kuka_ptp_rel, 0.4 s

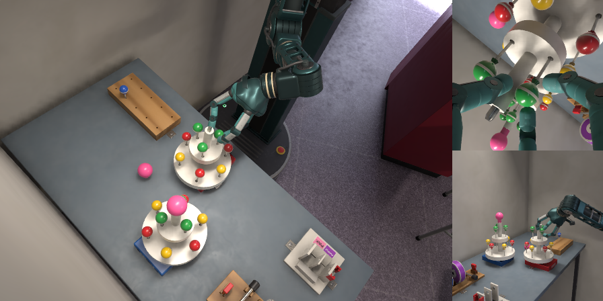R joints -42 7 111 -68 -105 -67, 479 121 204, 67 -10 -74, -5 98 -18, 37, tips 0 -26 152, 23 13 152, -23 13 152. Torso joints 772. Camera 872 328 913, -45 -20 -87, -64 75 15

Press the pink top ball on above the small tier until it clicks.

PTP_REL {A1 -2.47, A2 -0.54, A3 5.01, A4 -2.28, A5 -3.61, A6 -3.55}
GRIP(37.1)
